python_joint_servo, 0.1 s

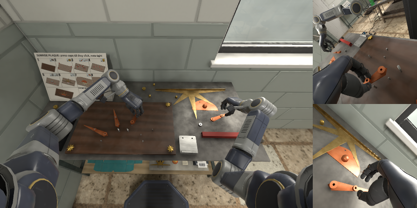R joints 28 24 8 82 21 -74 -39, 526 -400 60, 4 1 -100, 100 5 4, 29, tips 15 25 125, 24 69 126, 7 68 125, -10 40 66, -22 39 60. L joints 28 61 -75 51 100 -89 -97, 498 113 72, -7 -7 -100, 43 90 -9, 7, tips 15 -34 125, 25 -56 126, 6 -56 125, -10 -43 56, -22 -42 51. Torso joints 627. Base. Head 0 53. Camera 109 0 680, 60 0 -80, 0 -100 0
right.servo_j([0.481, 0.415, 0.140, 1.428, 0.368, -1.296, -0.673])
right.gripper.move(0.029)
right.move_thumb(0.015, 0.025, 0.125)
right.move_index(0.024, 0.069, 0.126)
right.move_middle(0.007, 0.068, 0.125)
right.move_ring(-0.010, 0.040, 0.066)
right.move_little(-0.022, 0.039, 0.060)
left.servo_j([0.483, 1.062, -1.307, 0.895, 1.747, -1.551, -1.689])
left.gripper.move(0.007)
left.move_thumb(0.015, -0.034, 0.125)
left.move_index(0.025, -0.056, 0.126)
left.move_middle(0.006, -0.056, 0.125)
left.move_ring(-0.010, -0.043, 0.056)
left.move_little(-0.022, -0.042, 0.051)
torso.move(0.627)
base.move(0.000, 0.000, 0.000)
head.move(0.001, 0.920)

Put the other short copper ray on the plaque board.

right.move_index(0.024, 0.069, 0.125)
right.move_middle(0.007, 0.068, 0.126)
right.move_ring(-0.010, 0.041, 0.065)
left.servo_j([0.482, 1.064, -1.305, 0.864, 1.744, -1.572, -1.728])
left.gripper.move(0.000)
left.move_thumb(0.019, -0.056, 0.117)
left.move_index(0.021, -0.041, 0.120)
left.move_middle(0.005, -0.047, 0.120)
left.move_ring(-0.010, -0.043, 0.055)
left.move_little(-0.021, -0.041, 0.051)
